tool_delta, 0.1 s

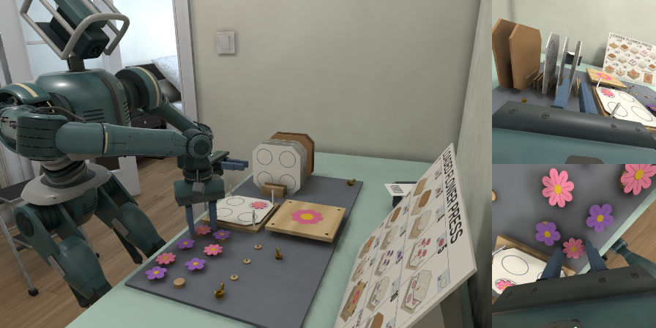R -123 441 806, 0 100 0, -94 0 -35, 42. L -26 388 1088, 90 -1 -43, -43 -1 -90, 19. Base. Camera 1232, -1 33 94, 100 4 0

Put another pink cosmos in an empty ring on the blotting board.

R490489469500500500498 L500500500 B500500500
